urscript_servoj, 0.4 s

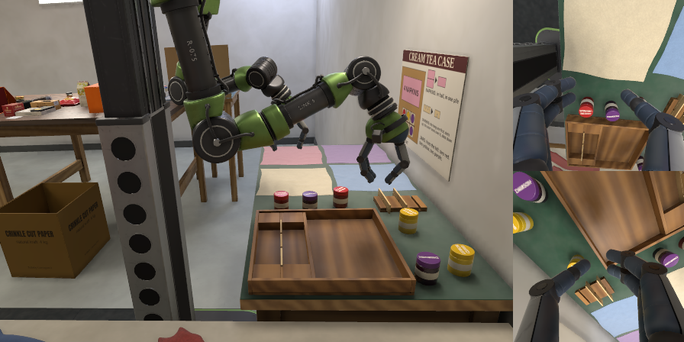R joints -12 2 112 -22 -84 -146, 519 -172 168, -4 1 -100, -90 44 4, 22, tips 0 -20 145, 12 19 147, -12 19 147. L joints -35 -31 139 -23 -74 -144, 310 121 163, 0 0 -100, 100 3 0, 61, tips 0 40 145, 12 -39 146, -12 -39 146. Torso joints 769. Base. Camera 279 -957 487, -6 93 -35, 100 5 -5
servoj([-0.2041, 0.0413, 1.9631, -0.3917, -1.4609, -2.5533]) # right
rq_move(211) # right
set_thumb([0.000, -0.020, 0.145]) # right
set_index([0.012, 0.019, 0.147]) # right
set_middle([-0.012, 0.019, 0.147]) # right
servoj([-0.6077, -0.5395, 2.4182, -0.4095, -1.2973, -2.5146]) # left
rq_move(131) # left
set_thumb([0.000, 0.040, 0.145]) # left
set_index([0.012, -0.039, 0.146]) # left
set_middle([-0.012, -0.039, 0.146]) # left
set_torso([0.769])
set_base([0.000, 0.000, 0.0000])

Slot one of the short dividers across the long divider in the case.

servoj([-0.3601, 0.1423, 1.7365, -0.3717, -1.3453, -2.5292]) # right
rq_move(212) # right
set_index([0.012, 0.019, 0.146]) # right
set_middle([-0.012, 0.019, 0.146]) # right
